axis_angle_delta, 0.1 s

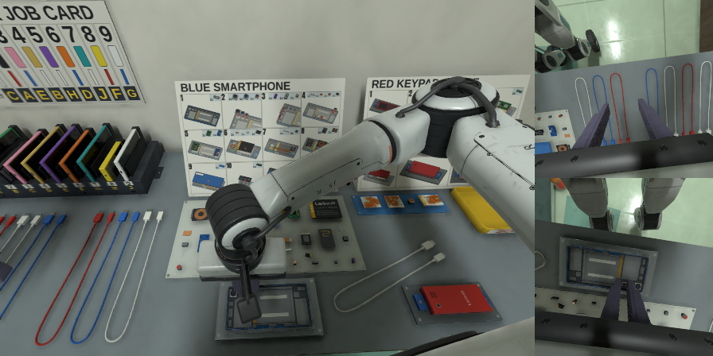R 314 -26 27, 0 1 -100, 22 98 1, 12. L 396 365 165, 0 0 -100, 20 98 0, 60. Base. Camera 147 -21 521, 66 -18 -73, -26 -97 0

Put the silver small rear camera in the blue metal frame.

right position: 0.0 0.0 0.0; rotation: -0.91 0.41 -0.04 0.1; gripper: 1.3
left position: 0.0 0.0 0.0
